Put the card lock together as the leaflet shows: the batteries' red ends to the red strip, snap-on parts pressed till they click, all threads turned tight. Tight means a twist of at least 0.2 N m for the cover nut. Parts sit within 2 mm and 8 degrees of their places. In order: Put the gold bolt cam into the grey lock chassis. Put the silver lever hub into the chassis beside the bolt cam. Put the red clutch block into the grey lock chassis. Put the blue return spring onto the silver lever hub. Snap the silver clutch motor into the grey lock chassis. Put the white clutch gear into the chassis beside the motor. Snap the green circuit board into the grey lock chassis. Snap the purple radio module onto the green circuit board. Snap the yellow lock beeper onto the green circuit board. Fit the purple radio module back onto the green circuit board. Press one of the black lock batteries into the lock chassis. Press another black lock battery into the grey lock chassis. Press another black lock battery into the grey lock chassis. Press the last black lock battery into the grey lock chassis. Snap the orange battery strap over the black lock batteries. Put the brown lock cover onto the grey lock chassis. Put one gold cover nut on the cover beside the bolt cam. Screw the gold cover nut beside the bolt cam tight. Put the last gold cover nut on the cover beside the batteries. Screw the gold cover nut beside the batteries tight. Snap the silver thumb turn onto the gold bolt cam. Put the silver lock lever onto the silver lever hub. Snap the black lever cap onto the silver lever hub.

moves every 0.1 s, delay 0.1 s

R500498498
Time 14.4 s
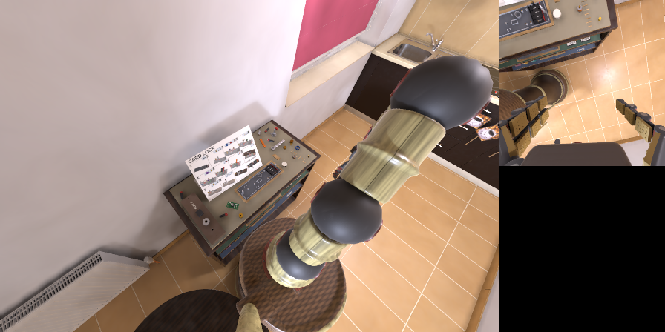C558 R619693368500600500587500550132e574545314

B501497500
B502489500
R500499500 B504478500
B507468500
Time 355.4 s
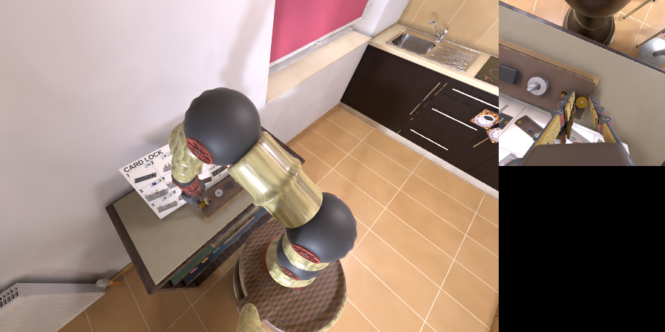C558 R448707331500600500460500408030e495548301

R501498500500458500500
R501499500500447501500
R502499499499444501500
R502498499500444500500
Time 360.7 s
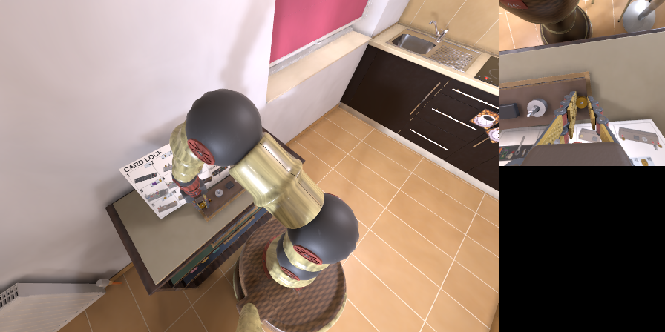C558 R448707331500600499416500446022e495549301

R502498500500557500500
R502498500500557499500
R502498500500557499500
R502498500500556499500
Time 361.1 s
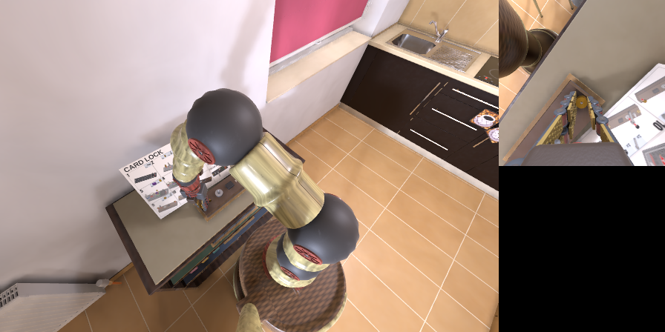C558 R448707331500600499402500520022e495549301

R503498500500556499500
R503498499500557499504
R502498499499557499500
R502498499499556499500
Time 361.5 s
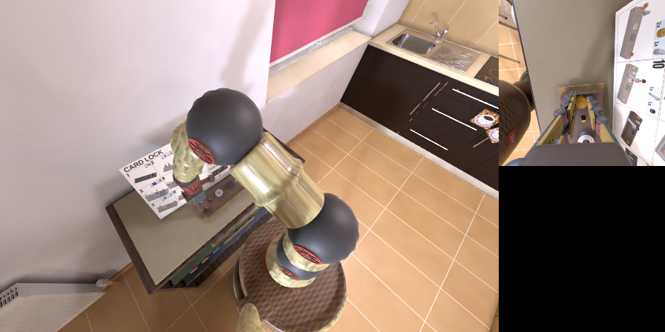C558 R448707332499600499437500578022e496549301

R502498499499556499500
R502498499500556499500
R502498499500556500500
R502498499500556500500
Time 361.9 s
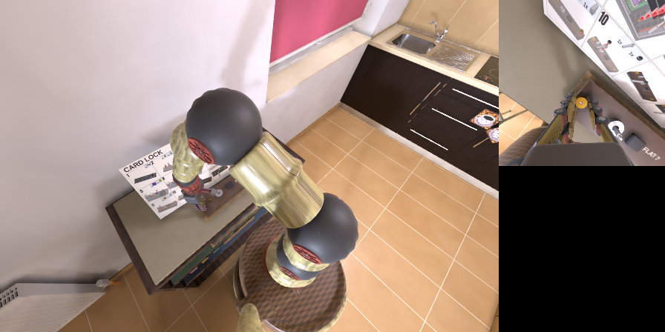C558 R448707331500600499520501598022e495549301

R502498499499557500500
R502498499499557500500
R501498499499556500500
R501498499500556500500
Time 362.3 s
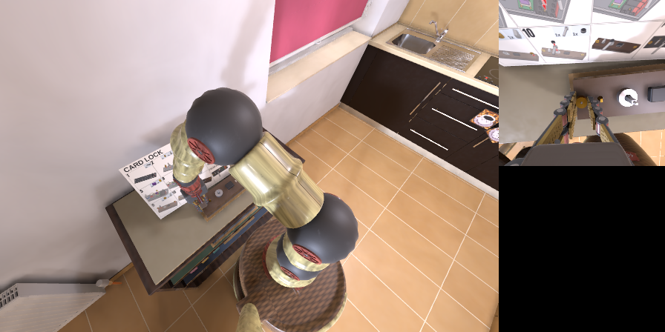C558 R448707331499600500578501563022e495548301

R501498499500556499500
R501498499500556499500
R501498499500556500500
R501498500500556500500
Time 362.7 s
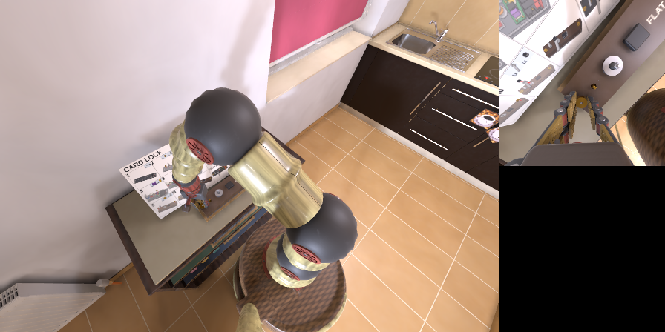C558 R448707331500600500598500480022e495548301

R501498500500556500500
R501498500500556500500
R501498500500556500500
R501498500500556500500
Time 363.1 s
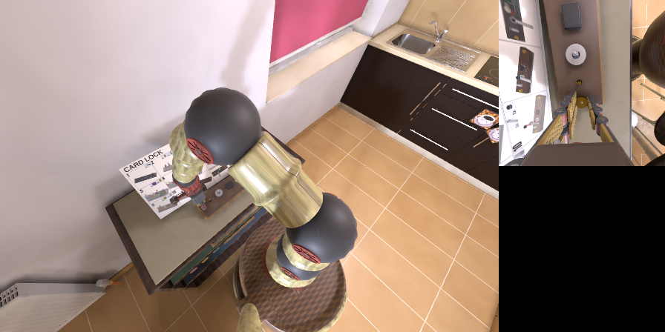C558 R448707331500600500555500416022e495548301

R501498500500556500500
R501498500500556499500
R501498500499544499500
R502498500500523500500
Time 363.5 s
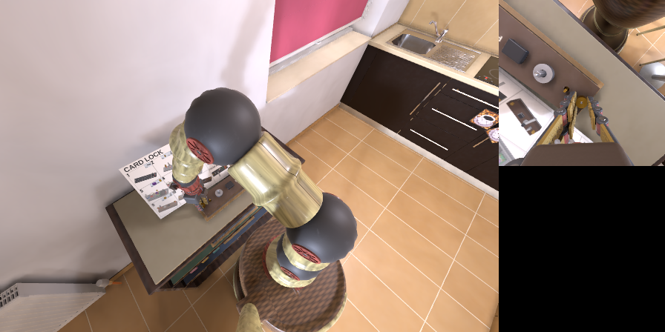C558 R448707331500600500480500402022e495549301

R502498500500507500500
hold
hold
R502498500500499500510
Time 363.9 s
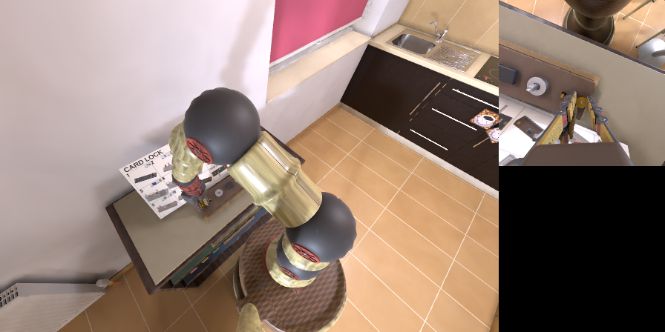C558 R448707331500600499460499408022e495549301

R502498500500499500507
hold
hold
hold
hold
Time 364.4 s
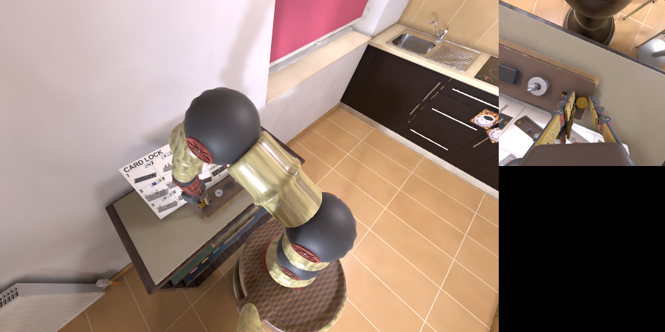C558 R448707331500600499460499408029e495549301

R501498500500497500500
R501498500500478501500
R501498500500458501500
R502499499500447501500
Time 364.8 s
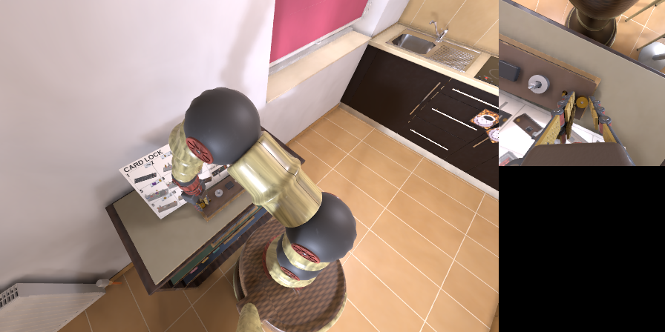C558 R448707331500600499470499404030e495548301

R501498499500445500500
R501498500500444500500
R501498500500444501500
R502499500500444501500
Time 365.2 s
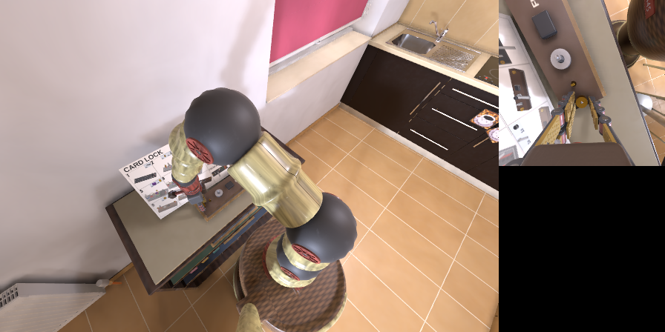C558 R448707331501600499544499410030e495549301

R502498499500444501500
R501498500500444501500
R501498500500444500500
R501499500500444500500
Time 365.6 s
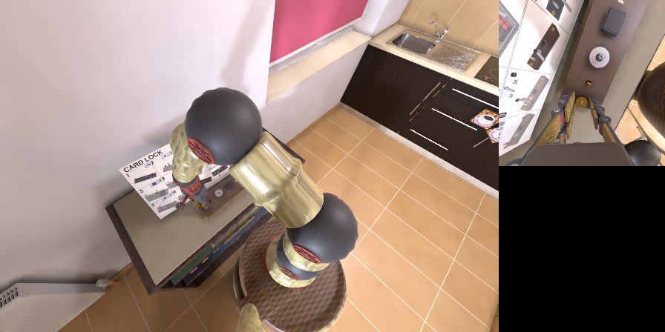C558 R448707331500600499595500468030e495548301

R501499499500444501500
R501499499500444501500
R502498500500444501500
R502498500500444500500
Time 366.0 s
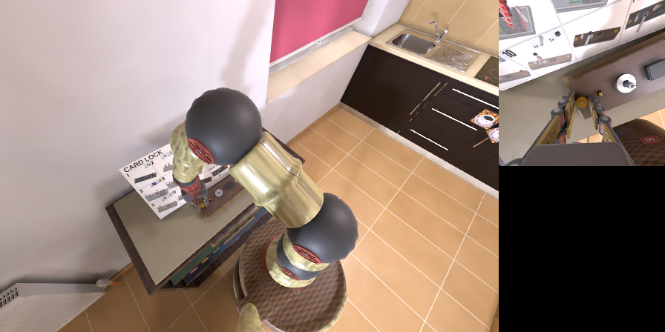C558 R448707331499600499590501544030e495549301

R501498500500444500500
R501499499500444501500
R501499499500444501500
R502498499500445501500
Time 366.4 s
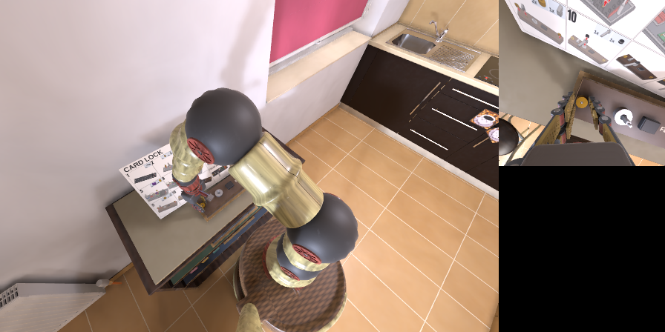C558 R448707331500600499532501595030e495549301

R501498500500445501500
R502498500500444501500
R502499500501444500500
R502499499501444500500
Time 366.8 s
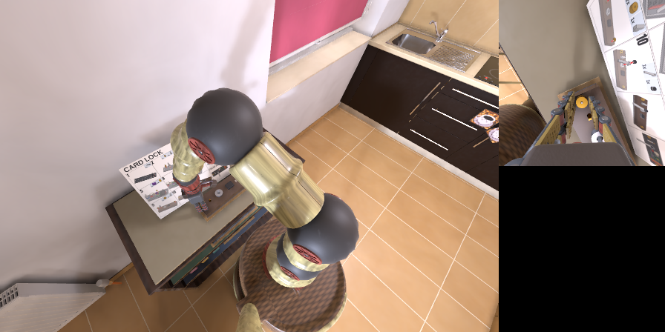C558 R448707331499600498456501590030e495549301

R501499499500444501500
R501498500500444501500
R501498500500444501500
R501498499500444500500
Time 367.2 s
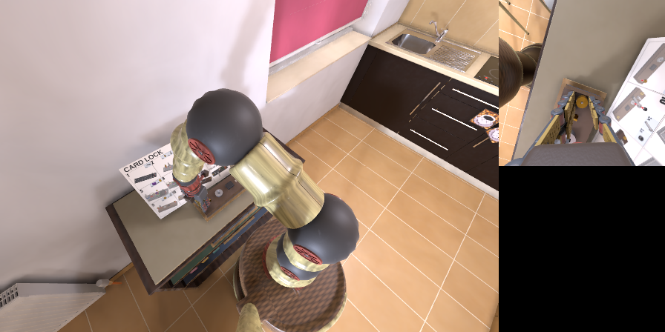C558 R448707331500600499406500533030e495549301

R502499499500444500500
R501499500500444501500
R501498500500448501500
R501498500500466501500
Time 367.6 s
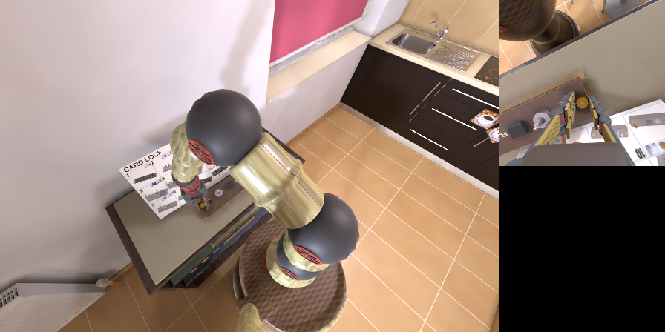C558 R448707331500600499410500456030e495549301

hold
R502498500500498500500
hold
R501498500
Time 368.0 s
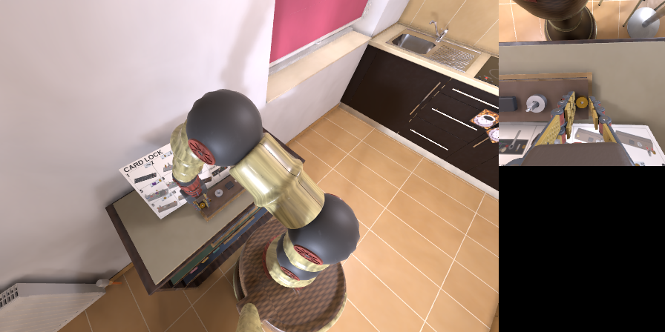C558 R448707331500600499427499432030e495549301

R501499499500500500486
hold
hold
hold
hold
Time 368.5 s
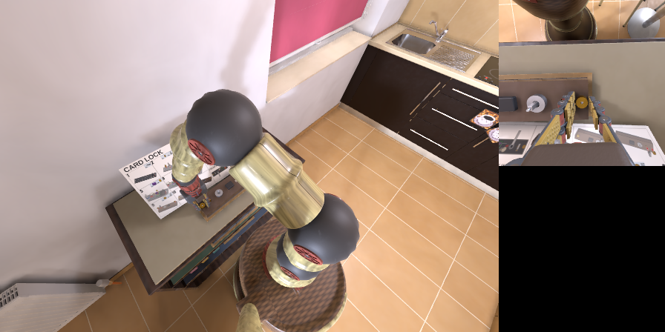C558 R448707331501600499427500431028e495549301

hold
hold
hold
R501498500500512500500
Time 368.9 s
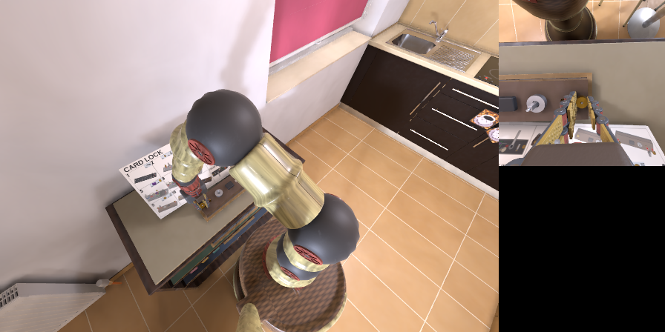C558 R448707331501600499427500432023e495549301

R501498500500533500500
R501498500500549500500
R501498500500555500504
R502498500500556499500
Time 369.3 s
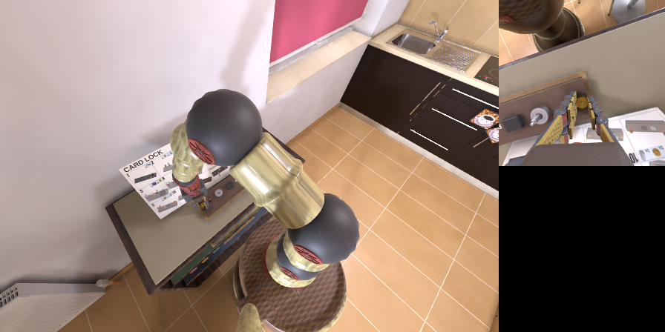C558 R448707331500600499411499455022e495549301

R502498500500556499500
R502498500500556499500
R502498500500556499500
R502498500500556499500
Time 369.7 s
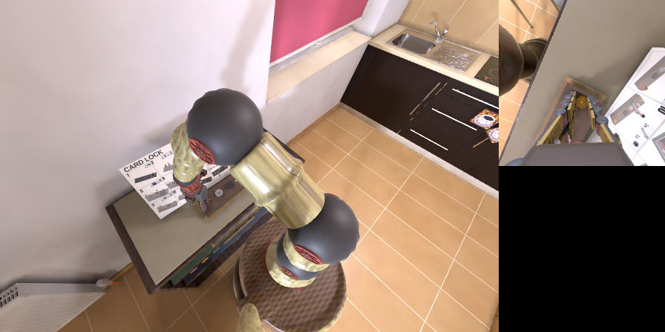C558 R448707331499600499408500540022e496549301

R502498500500556499500
R502498500499556499500
R502498500499556499500
R502498500499556499500
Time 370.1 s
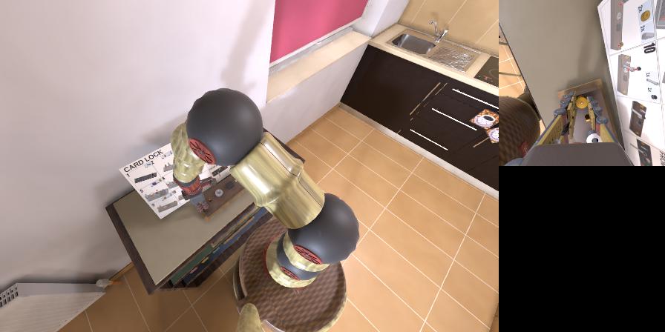C558 R448707332499600499464500593022e496549301

R502498500500556499500
R502498499500556499500
R502498499500556500500
R502498499500556500500
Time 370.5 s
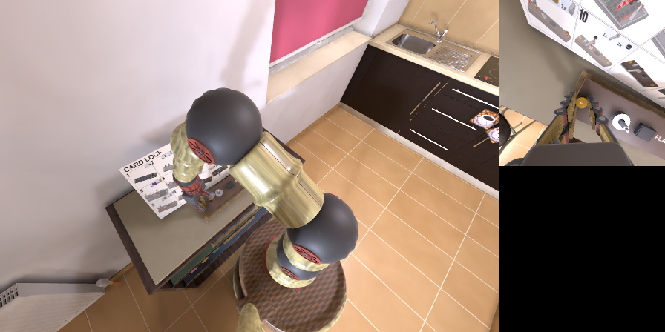C558 R448707332499600499540501592022e495549301

R502498499500556500500
R502498499499556499500
R502498499499556499500
R502498499500556499500
